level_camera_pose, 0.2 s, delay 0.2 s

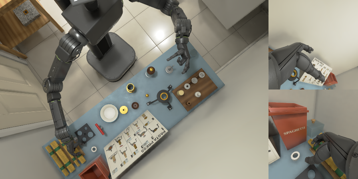R -355 1155 -297, 52 83 -21, -37 -1 -93, 47, tips 13 9 105, 20 70 106, 5 69 105, -8 33 56, -18 33 50. L 211 820 190, -62 6 -78, -78 -13 61, 81, tips 13 11 103, 20 -89 104, 5 -89 105, -8 -34 56, -18 -33 50. Base. Camera 1255, 0 100 9, 100 0 0
R411789176552583479463499407047t500500500i500500500m500500500r500500500l500500500 L553705298438506422422487561081t500500500i500500500m500500500r500500500l500500500 B500500500

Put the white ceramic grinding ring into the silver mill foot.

R412790175552583480465500406047i500499500
